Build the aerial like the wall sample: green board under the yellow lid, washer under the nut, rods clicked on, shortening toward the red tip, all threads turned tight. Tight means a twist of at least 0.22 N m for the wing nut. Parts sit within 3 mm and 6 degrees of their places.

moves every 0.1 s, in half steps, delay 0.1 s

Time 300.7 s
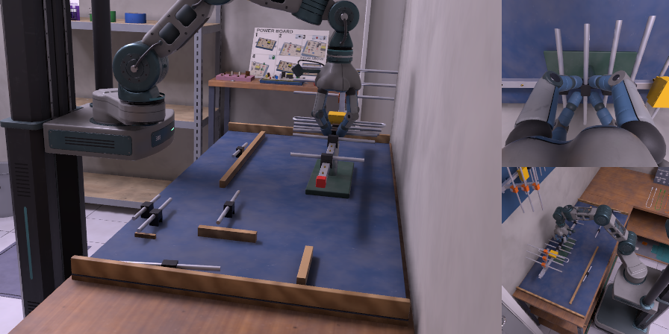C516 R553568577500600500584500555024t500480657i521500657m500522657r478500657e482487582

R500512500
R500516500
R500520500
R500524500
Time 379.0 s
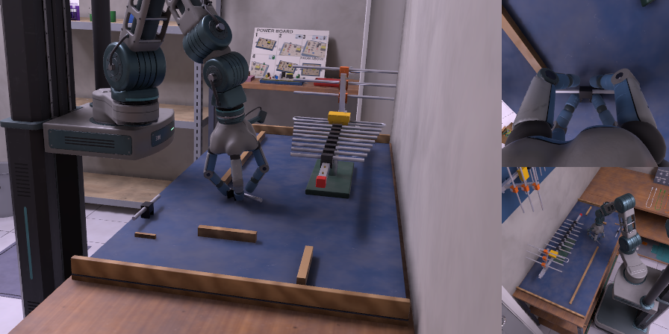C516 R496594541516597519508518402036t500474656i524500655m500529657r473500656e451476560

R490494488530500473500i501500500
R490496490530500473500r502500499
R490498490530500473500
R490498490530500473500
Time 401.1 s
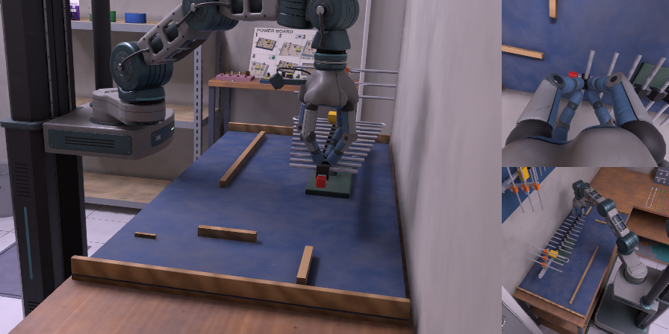C516 R537563505501600500571500570011t500485657i516500657m500516657r482500657e480499551

Rt500505500i495500500m500495500r505500500
Rt500505500i495500500m500495500r505500500
Rt500505500i495500500m500495500r505500500
Rt500505500i494500500m500494500r505500500
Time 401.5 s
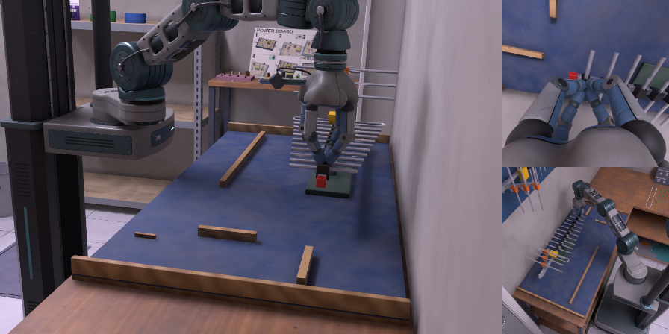C516 R537563505501600500571500570003t500490658i513500658m500511658r486500658e480499551

Ri493500499r506500499
Rr507500499
Rt500506497i492500496m500493496r506500497
Ri491500495m500491495r507500496
Rm500492496
Rt500507496i490500495m500491496r508500496
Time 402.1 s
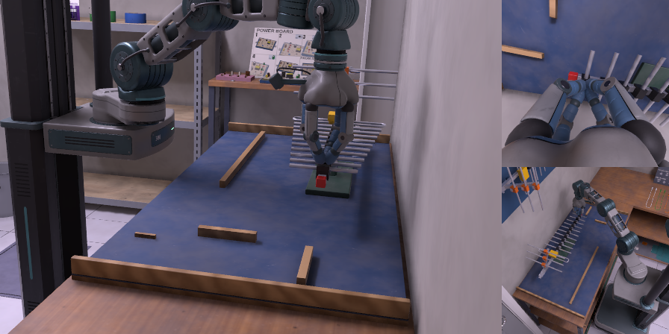C516 R537563505501600500571500570000t500491659i512500659m500510659r488500659e480499551

hold
R500504500t500506497i491500496
R500510500
R500512500
R498512500
R500516500t500509495i487500493m500487493r512500494e497510493
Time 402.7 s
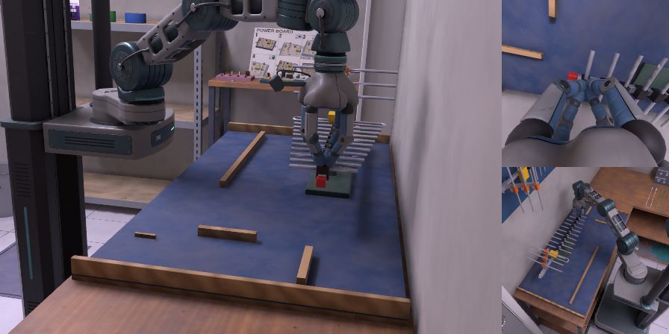C516 R537564505501600499571500570000t500491659i512500659m500509659r488500659e480499551

R500520500t500511494i483500491m500484491r516500492e500512492
R500522500e501508496
Rt500511494i483500491m500484491e500504498
hold
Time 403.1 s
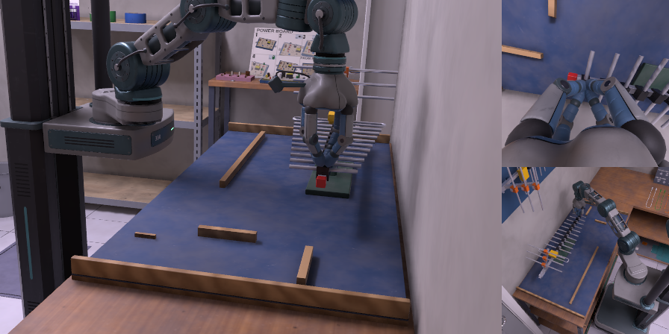C516 R537564505501600499571500570000t500492659i511500659m500509659r488500659e480500550

hold
R500508498
R500496498r514500492
R498482502t500499498i496500496m500498496r502500496
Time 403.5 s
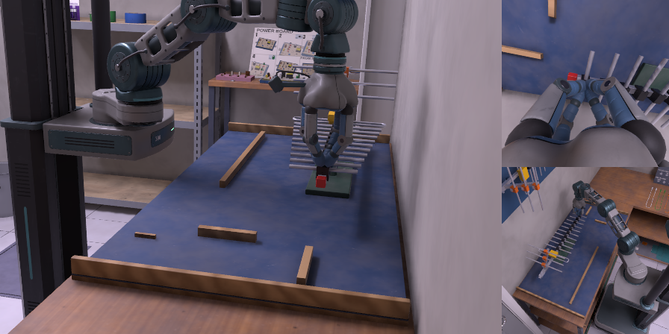C516 R537564505501600500571500570000t500492658i511500659m500509659r488500659e480500550

R490470508t500481500i520500500m500522500r479500500
R473466525t500466500i531500498m500537499r471500499
R454466544t500467500i535500499m500536500r466500500
R436456563t500477499m500523499
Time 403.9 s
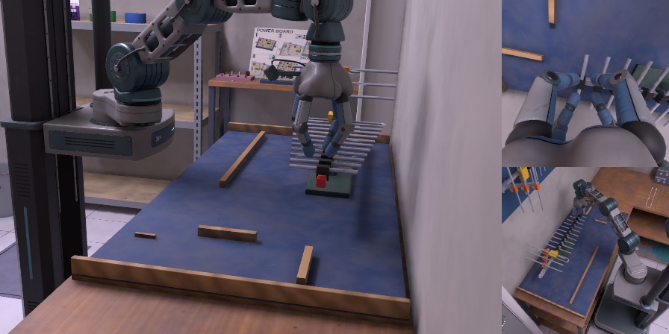C516 R533559509501600500571500570048t500466659i532500658m500534659r468500658e477496552

R426446573
R429448569
R437456559
R455474540
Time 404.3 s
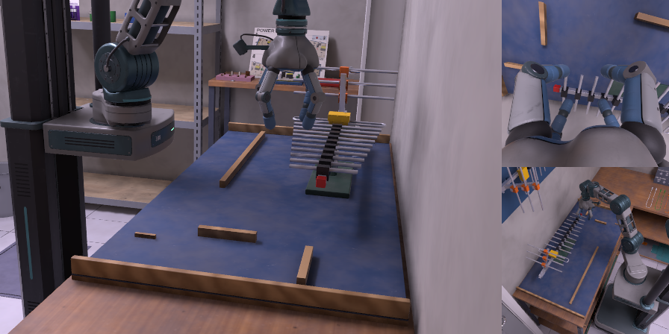C516 R517547524501600499571500570080t500450658i549500657m500549658r451500657e456477564

R471488525
R487498512
hold
hold
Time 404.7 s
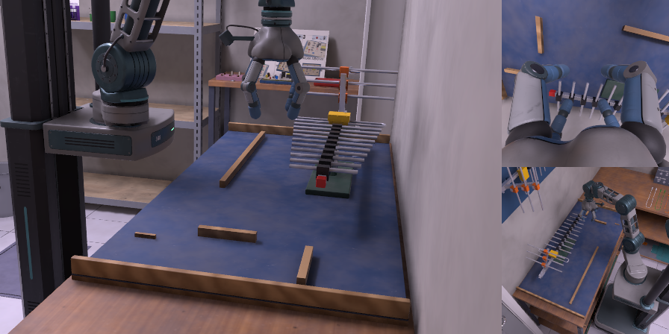C516 R513546528501600499571500570080t500450658i549500657m500549658r450500657e452475566

hold
hold
hold
R500500500
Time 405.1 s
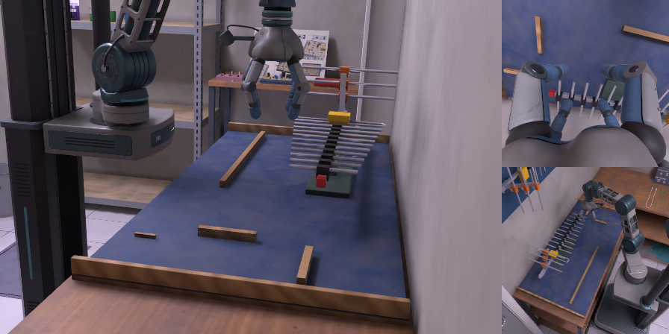C516 R513546528501600500571500570080t500450658i549500657m500549658r450500657e452475566

hold
hold
hold
hold
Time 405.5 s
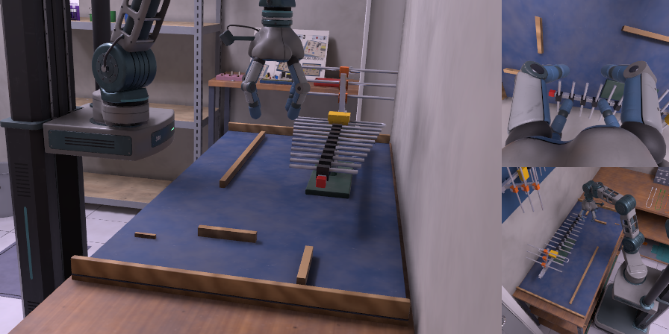C516 R513546528501600500571500570080t500450658i549500657m500549658r450500657e452475566

done
